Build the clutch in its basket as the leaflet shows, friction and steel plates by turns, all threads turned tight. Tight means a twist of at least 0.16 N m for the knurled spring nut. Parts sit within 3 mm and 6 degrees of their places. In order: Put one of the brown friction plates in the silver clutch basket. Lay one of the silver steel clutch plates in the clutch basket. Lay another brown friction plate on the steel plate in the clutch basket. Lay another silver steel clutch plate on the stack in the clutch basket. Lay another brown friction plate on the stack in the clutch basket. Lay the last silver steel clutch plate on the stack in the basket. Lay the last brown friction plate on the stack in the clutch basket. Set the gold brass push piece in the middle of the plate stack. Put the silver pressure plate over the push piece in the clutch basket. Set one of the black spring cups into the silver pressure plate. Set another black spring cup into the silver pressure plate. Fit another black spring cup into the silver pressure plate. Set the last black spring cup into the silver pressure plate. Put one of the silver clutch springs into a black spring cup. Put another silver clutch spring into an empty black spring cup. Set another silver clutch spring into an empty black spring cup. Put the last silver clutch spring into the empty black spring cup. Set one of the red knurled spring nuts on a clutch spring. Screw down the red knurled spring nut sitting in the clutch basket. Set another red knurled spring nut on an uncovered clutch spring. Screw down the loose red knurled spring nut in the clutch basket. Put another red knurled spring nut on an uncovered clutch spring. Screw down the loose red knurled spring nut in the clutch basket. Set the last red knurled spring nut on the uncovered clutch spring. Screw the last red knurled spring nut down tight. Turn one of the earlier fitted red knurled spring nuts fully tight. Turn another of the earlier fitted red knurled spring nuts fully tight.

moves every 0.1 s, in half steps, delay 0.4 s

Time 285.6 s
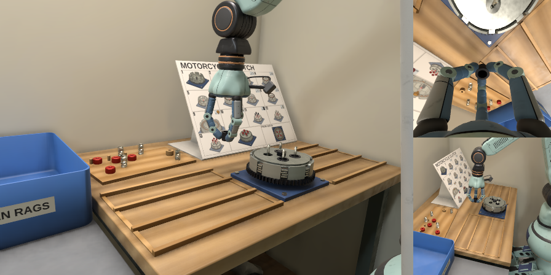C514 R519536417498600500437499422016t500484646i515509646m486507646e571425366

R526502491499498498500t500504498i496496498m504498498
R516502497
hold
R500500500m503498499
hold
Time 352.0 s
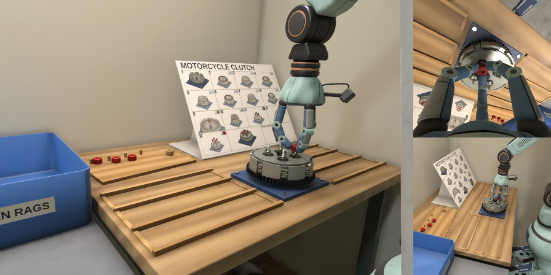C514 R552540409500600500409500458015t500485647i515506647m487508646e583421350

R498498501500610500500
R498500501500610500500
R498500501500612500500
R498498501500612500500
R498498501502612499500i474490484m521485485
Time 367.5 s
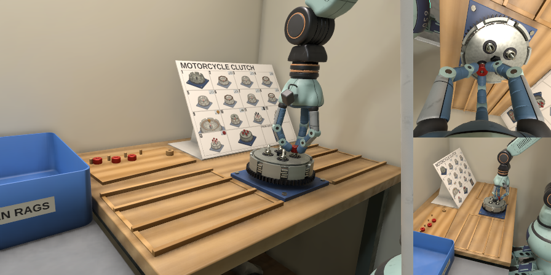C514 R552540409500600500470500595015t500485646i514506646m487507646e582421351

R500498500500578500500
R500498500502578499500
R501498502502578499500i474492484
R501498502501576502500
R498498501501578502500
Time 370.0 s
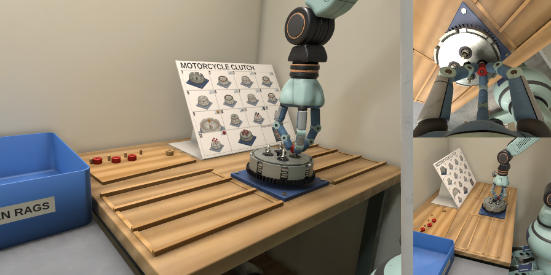C514 R552540408500600499572499431014t500485646i513508646m488510646e582421351

hold
hold
R500500503t500516491i479491487m519483486
R498498504501500502500t500508497i490496495m508492495
R497494503t500499500i501500500m499500500
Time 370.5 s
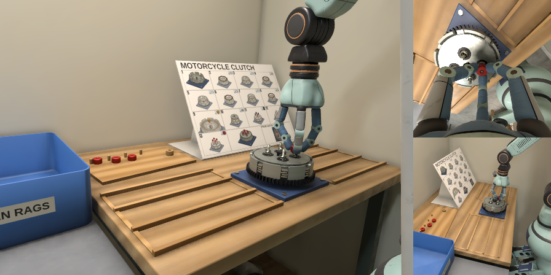C514 R552540408501600500571499430014t500484646i513508646m488509646e582421351

R497492503t500497500i502501500m498500500
R500492503t500495500i503502500m496501500
hold
Rt500499500m499500499
hold
R497498500t500499500i502501500m497501500
R489488502498496501500t500498500i503501500m496501500
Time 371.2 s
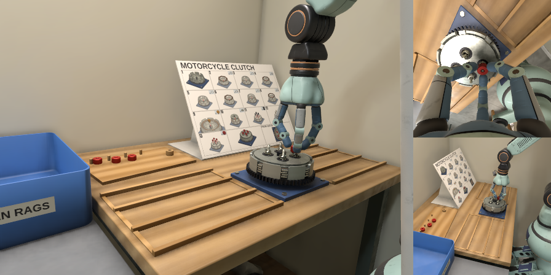C514 R552539409500600500571500430023t500480646i516510646m484512647e583421350

R474476507498488501500t500497501
R445480513500466500500m498500500
R418490521500442500500i501500500
R396498526498424501500t500499500
R384502528498414501500
R380508529500410503500
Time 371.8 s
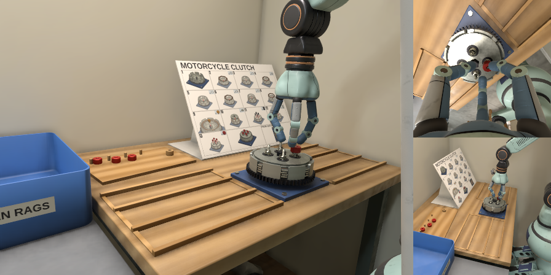C514 R546535410500600500579500439030t500478646i519512646m480512646e583421352

R379510530500404503500
R380512529500400503500
R380514529500398503500
R379516530501396504500
R379518530501396504500
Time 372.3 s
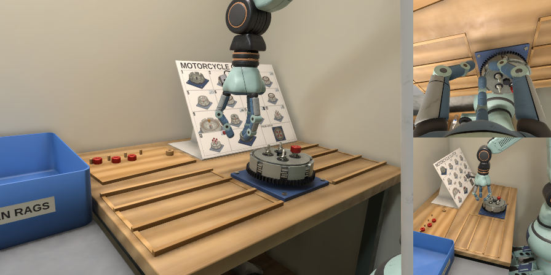C514 R519536417500600499600500505030t500477646i520512646m480512646e572425366

R379518530500396503500
R379520530500400503500
R381522531500406503500
R386522530500408503500
R409520523501414504500
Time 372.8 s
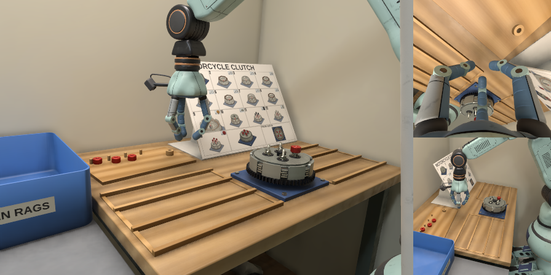C514 R486539425500600499554501584030t500477646i520512646m480512646e551436379

R439516515501426504500
R464512510501446502500
R480510507501466502500
R490504503501484502500
hold
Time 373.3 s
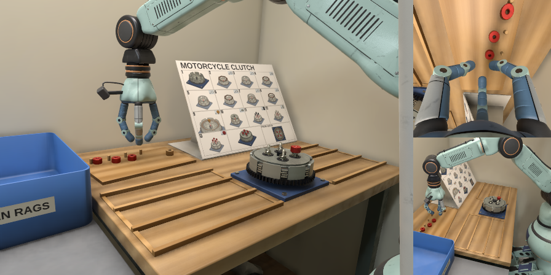C514 R458544432500600499473501596030t500477646i520512646m480512646e529457388

R500500500
hold
R500504500
R502514499
R502528499
R502540499
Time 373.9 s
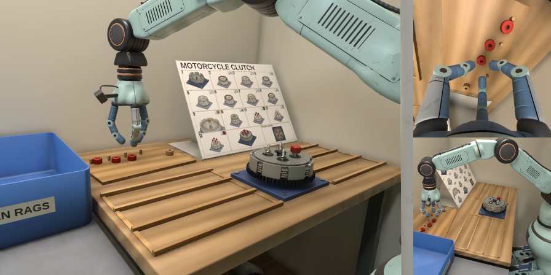C514 R454546433500600500453500588030t500477646i520512646m480512646e525462389

R502546499
R500534500
R500520500
R500508500
hold
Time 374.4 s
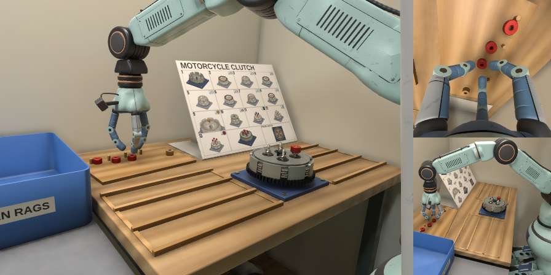C514 R454553433500600500453500588030t500477646i520512646m480512646e524464390

Rm499500500
Ri501500500
Rt500505500i496498500m503497500
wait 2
Rt500505500i496498500m504498500
Rt500505500i496498500
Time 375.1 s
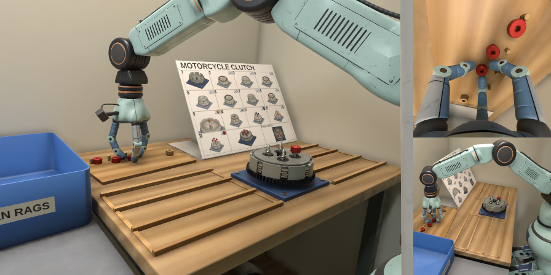C514 R454556433500600500453500588030t500477646i520512646m480512646e523465390

Rt500505500i496498500m504498500
Rt500501500i499499500m501500500
Rt500504498i495497498m505497498
Rt500507496i491494495m509495495
Rt500509496i489493494m511494494
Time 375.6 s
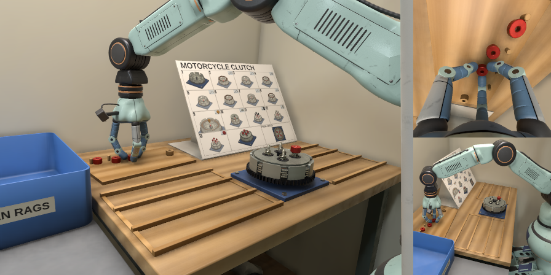C514 R454556433500600500453500588019t500484647i515509647m485509647e523465390

Rt500508496
Rm509494495
hold
hold
R509486498502496499500
R522470495502488499500
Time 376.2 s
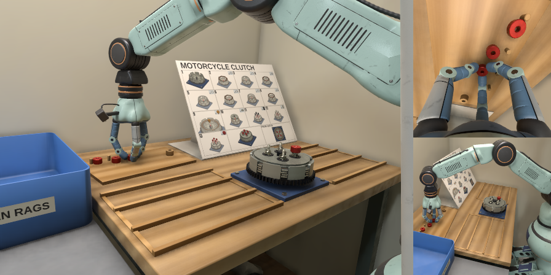C514 R454556433500600500453500588016t500485646i514509646m486509646e523465390

R543462489500462500500
R565464484500436500500
R582466479500420500500
R593468476499412498500
R598470474499404498500
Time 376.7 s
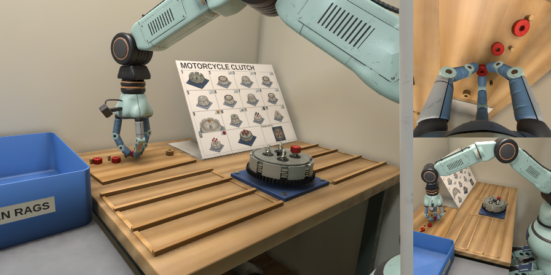C514 R459551431500600500441500581016t500484646i514509646m486508646e528459389

R601472474499396498500
R603474472499392498500
R603476472499390498500
R603478472499388498500
R603480472499390498500
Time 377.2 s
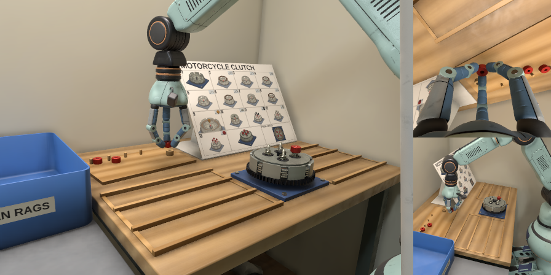C514 R484543425500600500400500510016t500484646i514509646m486508646e546440381

R603482472500390497500
R604482474500392497500
R604482474499398498500
R598486476499404498500
R578490480499410498500
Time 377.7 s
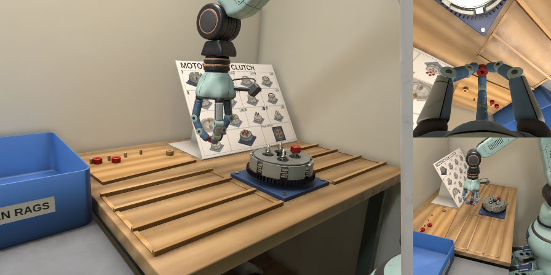C514 R512538417500600500440500420016t500484646i514509646m486508646e566427370

R554496486500420497500
R533500493500442497500
R520502496500464500500
R509502498500482500500
hold
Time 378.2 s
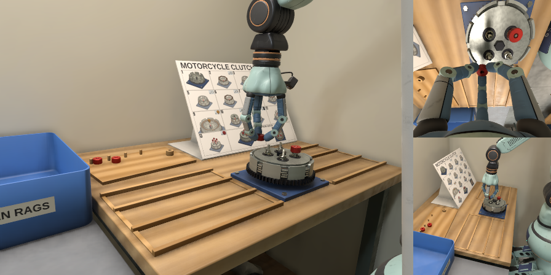C514 R534535411500600500522500402016t500484646i514509646m486508646e580422357

hold
Rm508493495
hold
R501502502
R503504503497500500500
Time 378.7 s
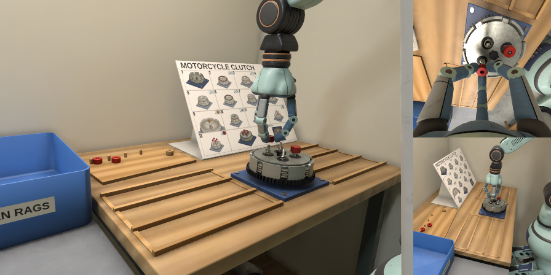C514 R537535411500600501538500408016t500484646i514509646m486508646e581422356

R503506503
R501506502
R502508499
R500510500
R500510500
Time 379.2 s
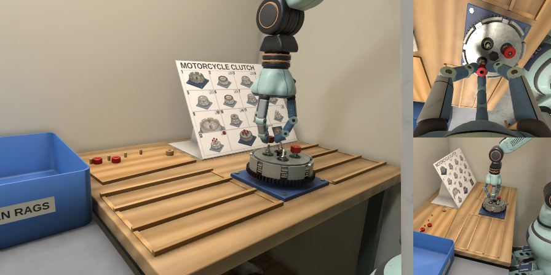C514 R537536411500600499538499408016t500484646i514508646m486508646e580422357

R500508500
R500506500
R500508500
R500504500
Ri492493495m509495496
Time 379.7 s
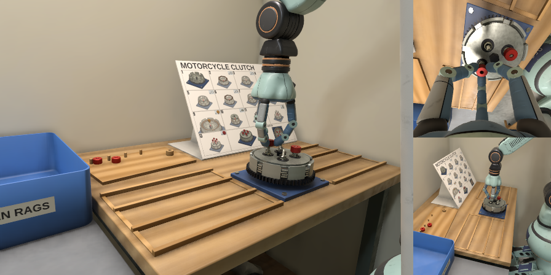C514 R537538411500600499538499408016t500484646i513508646m486507645e579422358

hold
hold
R500500500501546502500
R500500500503592500500
R500500497503610500500
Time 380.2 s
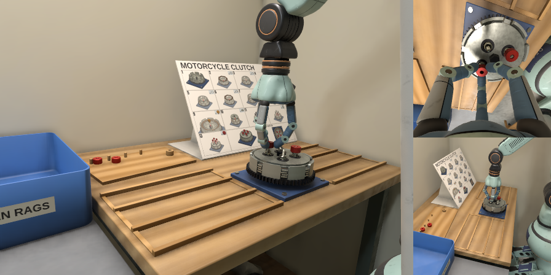C514 R537539411500600499538499408016t500484646i514508646m485508646e579422358

R499500498500610500500
R500500500500612500500
R500500500500610500500
R499500498498610501500
R499500498498610501500
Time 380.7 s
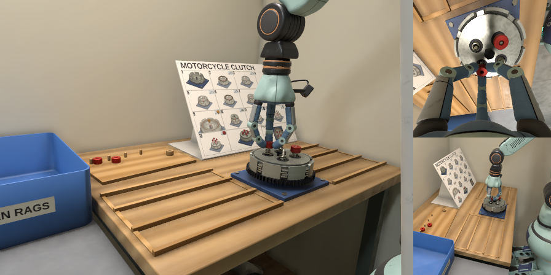C514 R537539411500600501466500406016t500484646i514508646m486508646e579422357

R500500500499610498500
R500500500499610498500
R498502501500612500500
R498502501500612500500
R499500498500612500500
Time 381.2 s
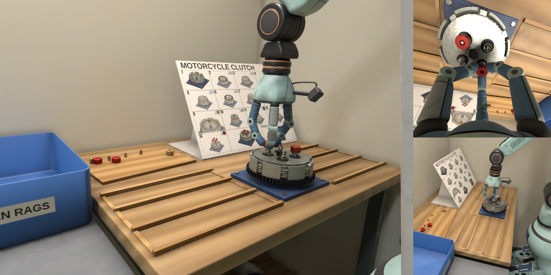C514 R537539410500600500402500481016t500484646i514508646m486508646e579422358

R500500500500610500500
R498500501500610500500
R498500501500612500500
R500500500500612500500
R500500500501610502500
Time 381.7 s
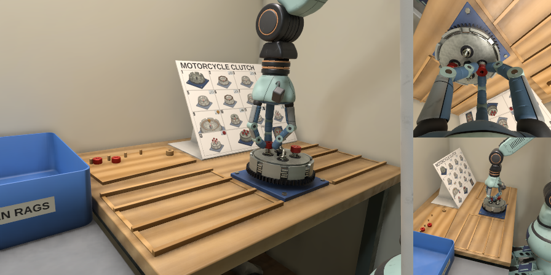C514 R537539411500600500434500575016t500484646i514508646m486508646e579422358

R500500500501610502500
R500500500500612500500
R500500500500612500500
R500500500500612500500
R500500500500612500500
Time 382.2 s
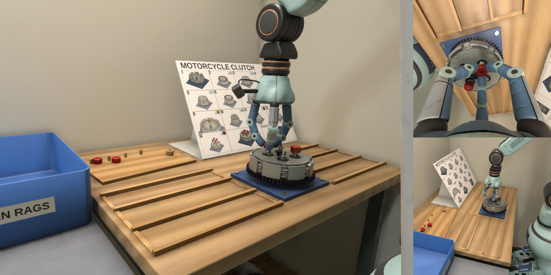C514 R537539411500600501520499598016t500484646i514508646m485508646e579422358

R500500500498610501500
R500500500500610500500
R500500500500612500500
R500500500500610500500
R500500500500602500500
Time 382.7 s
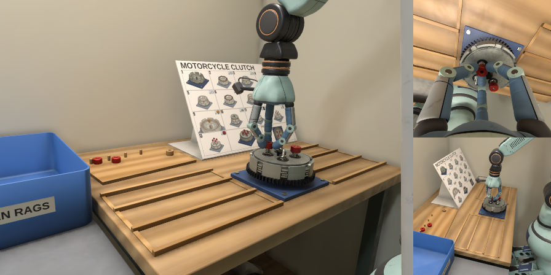C514 R537539411500600500597500523016t500484646i514508646m486508646e579422358

R497500500500566500500
hold
R500500500500504500500
hold
Rt500507497i493495497m505495497
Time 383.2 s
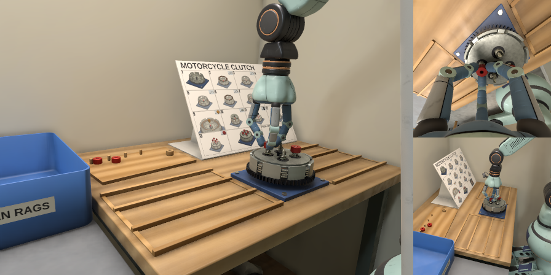C514 R537539411500600500578501438016t500484646i514508646m486508646e579422358

R498500501500494500500t500502499i498498499m502498499
R498500501500480500500t500499500i501501500m499501500
R500498500500442500500t500497500i503501500m497502500
R500494500500404500500t500496500i503501500
R500496500500384500500
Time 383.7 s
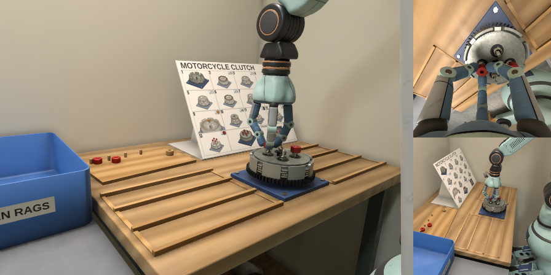C514 R537539411500600500578500438017t500484646i514509646m486509646e579422358

R500498500500378500500t500498500
R500500500500378500500t500498500i501500500m499500500
R500500500500380500500i501500500
R500502500500382500500m498500500
R500500500500382500500
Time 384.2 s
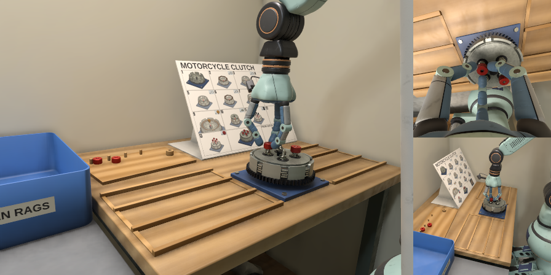C514 R537539411500600500600500505024t500480646i517510646m483511646e579422358

R500500500500380500500m499500500
R500500500500380500500m500500501
R500500500500378500500i501500500
R500500500500380500500
R500500500500382500500
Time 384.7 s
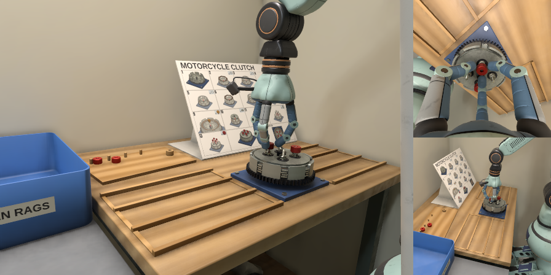C514 R537538411500600500529500596027t500478646i518510646m481511646e579422358

R500500500500380500500
R500500500500378500500
R500502500500380500500
R500502500500382500500
R500500500500380500500
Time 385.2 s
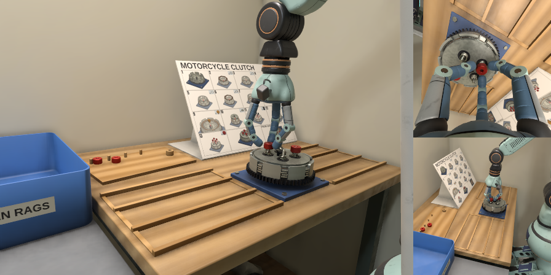C514 R537539411500600500426499568027t500478646i519510646m482511647e579422357

R500500500500380500500
R500500500500382500500
R500500500502380499500
R500500500502380499500
R500500500500380500500
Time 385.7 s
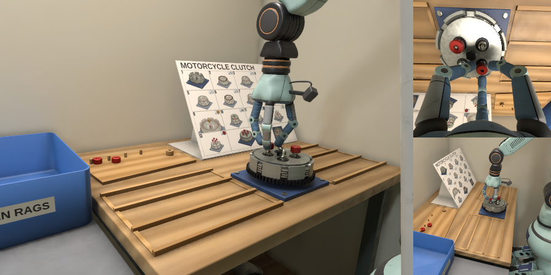C514 R537539411500600500407500464027t500478646i519510646m482511647e579422358

R500500500500380500500
R500502500500380500500
R500506500500390500500
R500504500500430500500
R500502500500474500500
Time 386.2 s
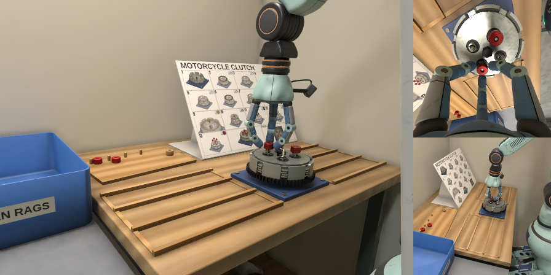C514 R537539411500600500492500400027t500478646i519510646m482511647e579422358

hold
hold
R500500500500506500500t500504500i496498500m505497500
R500500500500518500500
R500500500500554500500t500504500i496498500
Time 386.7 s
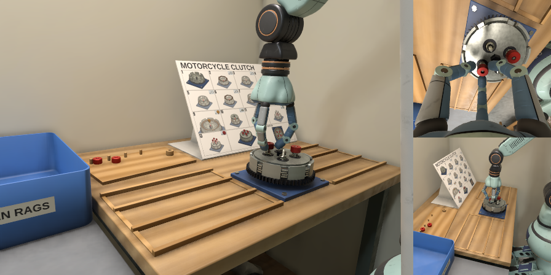C514 R537540411500600500544500410027t500478646i519510646m482511647e579422358

R500500500500590500500t500504500i496498500
R500500500500606500500t500504500i500501500m501499499
R500500500500612500500t500502499i496498498m505497498
R500500500500612500500t500509495i486493492m514492492
R500500500500612500500t500516491i477488486m522487486
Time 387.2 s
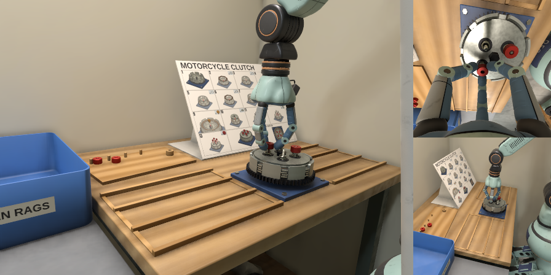C514 R537540411500600500508500400019t500483647i516509647m485509647e579422358

R500500500500612500500t500518490i475488484m523486484
R500498500500610500500
R500498500500610500500i476490485
R500498500500610500500
R498498501500612500500
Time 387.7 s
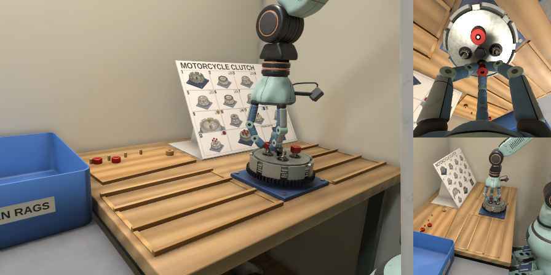C514 R537540411500600500418500443015t500485646i515506646m488508646e579422358

R498498501500612500500
R500498500500610500500
R500498500500612500500
R498498501500610500500
R498498501501612502500
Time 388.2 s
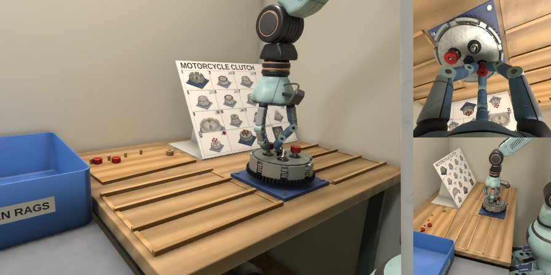C514 R537540411500600500405500531015t500484646i515506646m487508646e579422358

R498498501501612502500i476491486m522486485
R498498501498610501500
R498498501498612501500
R500498500500612500500
R500498500500610500500
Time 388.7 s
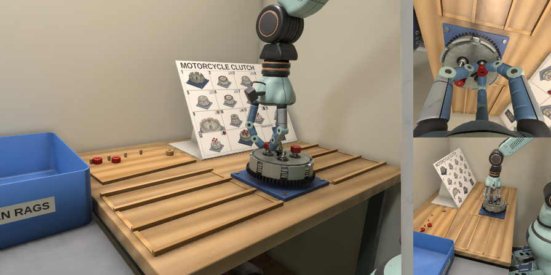C514 R537540411500600501488499599015t500484646i514506646m487507646e579422358

R498498501500610500500
R498498501500612500500
R500498500500612500500
R500498500500612500500
R500498500500612500500
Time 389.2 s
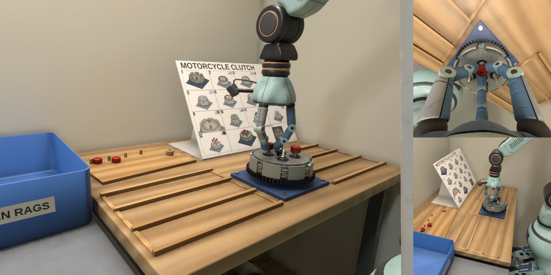C514 R537540411500600500579500561015t500485646i514507646m486507646e579423358

R500498500500612500500
R499498498500604500500
R497498500502564499500
R498498501502524499500m524487484
hold
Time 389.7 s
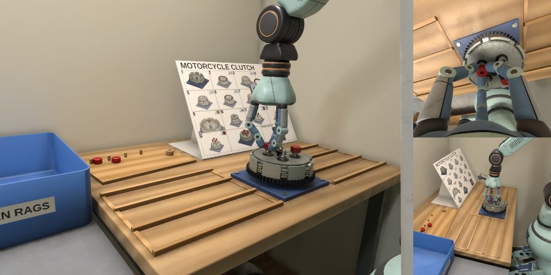C514 R537540411500600500593500463015t500485646i514507646m486507646e579423358

hold
R500498500500494500500t500513493i482492489m518490489
R500498500500480500500t500504498i493497497m507496497
R500496500500442500500t500499500i501500500m499501500
R499494498500402500500t500497500i503501500m498502500
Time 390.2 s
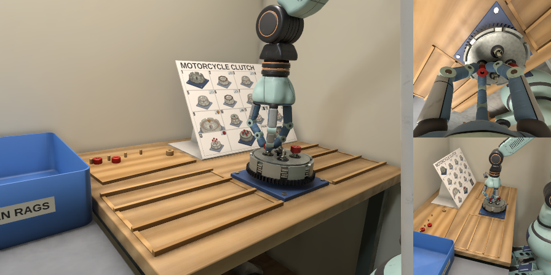C514 R537540411500600500578500437015t500485645i514507646m487508646e579423358

R499494498500384500500t500497500i503501500m498502500
R500498500500380500500
R501500502500378500500t500499500
R500500500500380500500
R500500500500380500500t500499500i501501500m498501499
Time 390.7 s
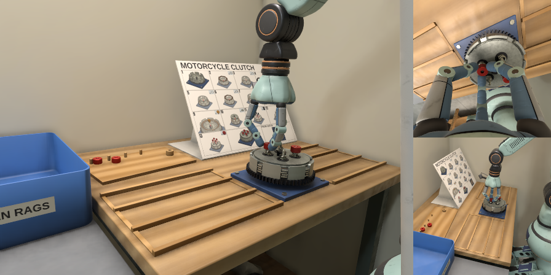C514 R537539411500600500600500495021t500482646i516509646m483509647e579422358

R500500500500382500500
R500500500500380500500m499501500
R500500500500380500500t500499500
R500500500500382500500
R500500500500380500500t500499501
